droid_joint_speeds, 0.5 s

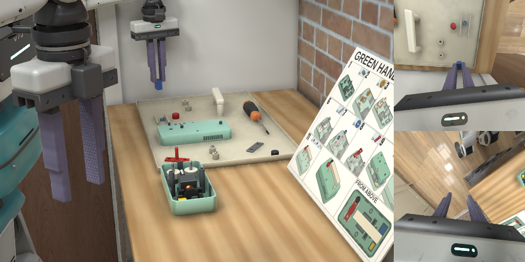R joints 148 74 -123 124 -65 101 -101, 323 -330 236, 0 0 -100, 52 85 0, 49. L joints 123 101 -115 82 83 -96 98, 296 662 90, 0 0 -100, -90 -45 0, 15. Torso joints 383. Base. Camera 529 -1031 574, -7 93 -36, 100 6 -3

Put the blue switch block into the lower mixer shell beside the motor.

[0.00, 0.00, 0.00, 0.00, 0.00, 0.00, 0.00, 0.62, 0.11, -0.04, -0.04, 0.66, 0.11, -0.13, 0.12, 1.00, 0.001, 0.000, 0.000, 0.000]
